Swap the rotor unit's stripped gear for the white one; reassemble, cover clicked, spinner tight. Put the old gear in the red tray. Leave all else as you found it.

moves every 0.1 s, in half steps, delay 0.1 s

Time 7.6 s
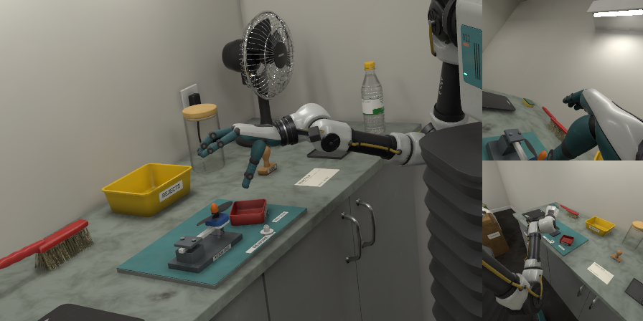C518 R472640658429566478434426490096t515488623i521606624m504606625r487607622l472604602e595653683

R499502502512504508500
hold
hold
hold
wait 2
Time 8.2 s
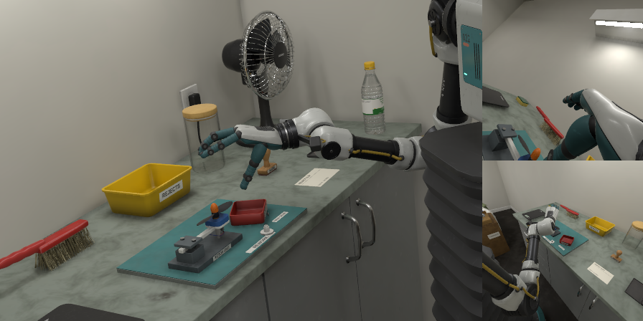C518 R471641659425564485437424487096t515488623i521606624m504606625r487607622l472604602e597654680

R499494494
hold
R501496496
hold
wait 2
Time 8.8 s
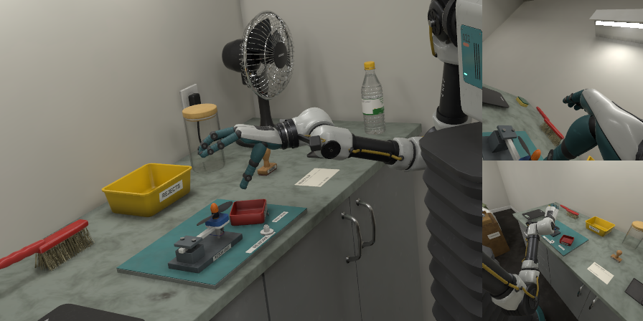C518 R471640658425564485437424487096t515488623i521606624m504606625r487607622l472604602e596654680

Rr500499500
Ri501500500m501500500r500482501l500495503
Ri502500500r501452490l503467506
Rm502500500r502437461l507440489
Ri502500500r502456449l507442460
Rr501482461l502470454
